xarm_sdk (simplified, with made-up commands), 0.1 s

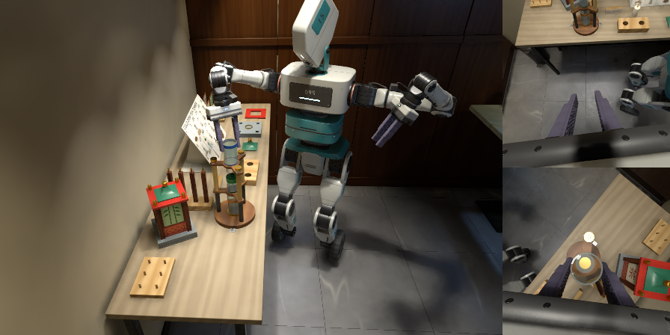R 611 -166 356, 16 20 -97, 80 -60 0, 57. L 361 350 368, 25 -43 -87, -86 -50 0, 36. Base. Camera 1631 458 1060, -73 -38 -56, -45 89 -3
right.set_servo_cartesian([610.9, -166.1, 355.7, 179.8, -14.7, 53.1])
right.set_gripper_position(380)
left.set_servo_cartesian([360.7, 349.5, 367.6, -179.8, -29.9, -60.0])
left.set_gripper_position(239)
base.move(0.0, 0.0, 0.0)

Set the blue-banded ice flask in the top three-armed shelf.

right.set_servo_cartesian([610.9, -166.0, 353.7, 179.8, -14.7, 53.1])
right.set_gripper_position(480)
left.set_servo_cartesian([360.8, 349.6, 367.5, -179.8, -29.9, -60.0])
base.move(-0.2, 0.0, 0.0)
